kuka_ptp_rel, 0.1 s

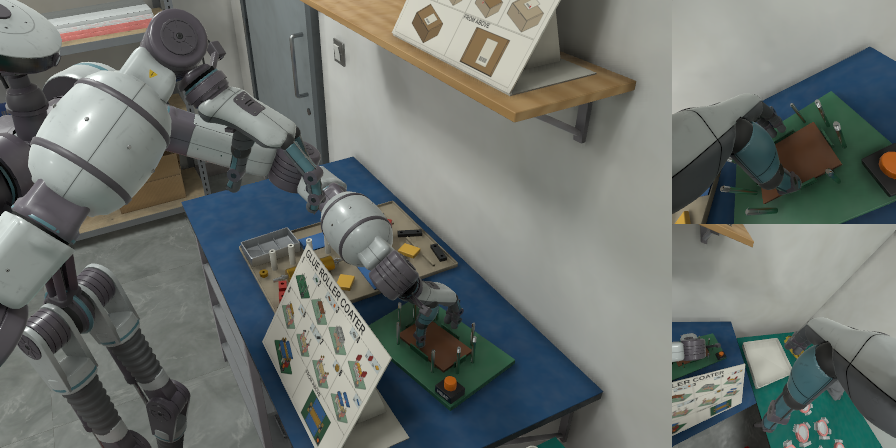R joints 105 38 -59 109 70 -106 61, 637 -106 645, 0 0 -100, 100 0 0, 119, tips 21 -14 152, 30 130 154, 6 130 155. L joints 69 31 -75 73 30 -88 103, 819 263 66, 1 0 -100, -52 -86 -1, 85, tips 21 -6 154, 30 -110 155, 6 -111 155. Torso joints 560. Base. Camera 1058 -808 1118, -34 76 -56, 92 38 -6

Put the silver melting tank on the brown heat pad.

R: PTP_REL {A1 -0.01, A2 -0.02, A3 -0.02, A4 -0.05, A5 -0.02, A6 0.02, A7 -0.03}
L: PTP_REL {A1 0.48, A2 0.37, A3 0.53, A4 1.04, A5 0.28, A6 -1.13, A7 -0.38}
L: SET_middle({middle_x 0.0, middle_y 0.9, middle_z -0.1})
